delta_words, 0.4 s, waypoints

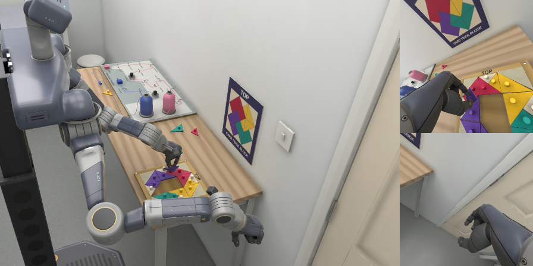R 210 951 767, 0 100 0, 90 0 45, 18, tips 15 24 125, 15 70 126, 7 43 74, -10 40 66, -22 39 60. L -34 1019 1185, 0 100 0, -62 0 -78, 1, tips 15 -35 124, 16 -58 126, 6 -44 66, -10 -41 59, -21 -40 53. Base. Camera 1094, 4 58 81, 100 -8 0

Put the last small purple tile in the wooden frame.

R right 0 close 1t500500500i500500500m500500500r500500500l501500499 L left 6 down 17 near 31 ccw 5 close 1t501495499i501505498m500500500r500500500l500500500 B500500500
